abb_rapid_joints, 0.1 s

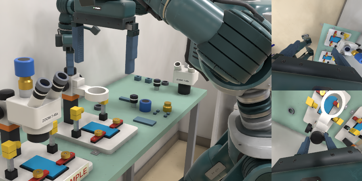R joints 99 15 -95 70 -81 90 -147, 543 -54 196, 0 0 -100, -37 93 0, 49. L joints 150 76 -118 113 -64 112 -71, 329 366 351, 1 -1 -100, 94 -35 1, 110. Torso joints 361. Base. Camera 175 1018 541, 12 -93 -35, -99 -15 4
T_ROB_R: MoveAbsJ [98.6,14.6,-95.5,69.6,-81.2,89.5,-147.4], vmax, fine, tool0;
T_ROB_R: g_MoveTo 48.6;
T_ROB_L: MoveAbsJ [150.5,75.7,-118.0,113.1,-64.4,112.4,-71.4], vmax, fine, tool0;
T_ROB_L: g_MoveTo 110.0;
Set_torso [361.1];
Set_base [0.0,0.0,0.0];

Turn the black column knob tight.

T_ROB_R: g_MoveTo 8.6;
